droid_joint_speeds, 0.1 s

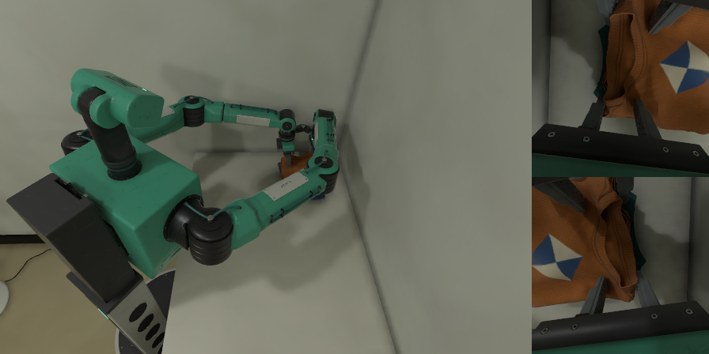R joints 84 19 -93 46 95 -88 -102, 767 -203 74, -13 4 -99, 77 63 -8, 42. L joints 84 -4 -93 52 89 -78 5, 693 -120 76, 1 -11 -99, -77 -63 6, 42. Torso joints 611. Base. Camera -191 -569 1018, 58 36 -73, 57 -82 4

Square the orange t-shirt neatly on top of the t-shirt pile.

[-0.02, 0.06, 0.06, 0.10, -0.03, 0.19, 0.01, 0.62, 0.04, -0.04, -0.08, -0.04, -0.11, -0.02, 0.03, 0.62, 0.000, 0.000, 0.000, 0.00]
